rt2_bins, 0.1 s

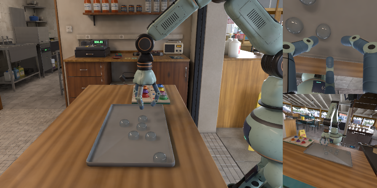R 488 180 77, 0 -1 -100, 1 -100 1, 51, tips 0 -34 146, 29 16 146, -29 17 146. Base. Camera 177 991 389, 36 -89 -30, -93 -37 -1

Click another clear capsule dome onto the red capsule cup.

0 128 130 122 128 129 129 164 128 128 128 128 128 128 128 128 128 128 128 128
